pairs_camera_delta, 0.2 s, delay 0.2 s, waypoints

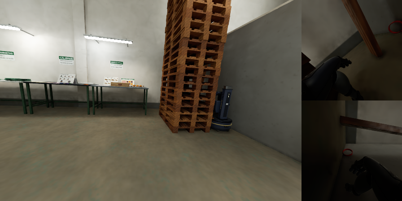R 1705 460 3073, 62 44 65, -43 -50 75, 37, tips 15 21 124, 21 73 126, 4 73 125, -12 73 122, -27 75 109. L 1299 367 3082, -8 81 59, 2 59 -81, 96, tips 15 12 123, 21 -106 124, 4 -106 125, -13 -107 122, -28 -104 102. Base. Camera 939, 6 -98 -17

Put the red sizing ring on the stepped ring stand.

R: position x=+1 y=+1 z=-1 rotation rx=-0.1 ry=+0.0 rz=+0.0 grip=-1 thumb thumb_x=+0 thumb_y=-1 thumb_z=+0 index index_x=+0 index_y=+0 index_z=+0 middle middle_x=+0 middle_y=-1 middle_z=+0 ring ring_x=+0 ring_y=+0 ring_z=+0 little little_x=+0 little_y=+0 little_z=+0 | L: position x=+1 y=+1 z=+0 | base forward=+92 left=+0 turn_left=+0.4
